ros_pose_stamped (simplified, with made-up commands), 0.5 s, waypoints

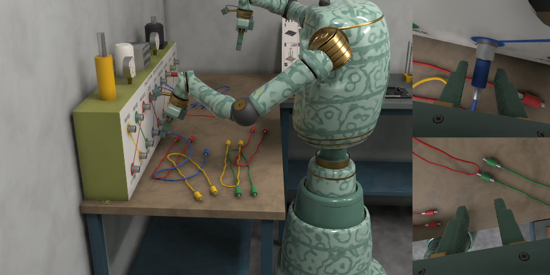R 372 -324 1115, 17 1 -98, 2 -100 -1, 34. L 621 105 899, 45 1 -89, 1 -100 -1, 34. Base. Camera 239 1773 1586, 12 -91 -39, -99 -12 -3
right_pose: {position: {x: 0.3722, y: -0.3242, z: 1.1150}, orientation: {x: -0.996, y: -0.007, z: -0.087, w: 0.005}}
right_gripper: {position: 0.0335}
left_pose: {position: {x: 0.6206, y: 0.1046, z: 0.8994}, orientation: {x: -0.973, y: -0.003, z: -0.230, w: 0.004}}
left_gripper: {position: 0.0344}
base: {forward: 0.0000, left: 0.0000, turn_left: 0.000}

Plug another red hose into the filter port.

right_pose: {position: {x: 0.3720, y: -0.3241, z: 1.1151}, orientation: {x: -0.996, y: -0.007, z: -0.087, w: 0.004}}
left_pose: {position: {x: 0.5789, y: 0.0974, z: 0.9878}, orientation: {x: -0.972, y: 0.055, z: -0.229, w: -0.011}}
base: {forward: 0.0000, left: 0.0001, turn_left: 0.000}
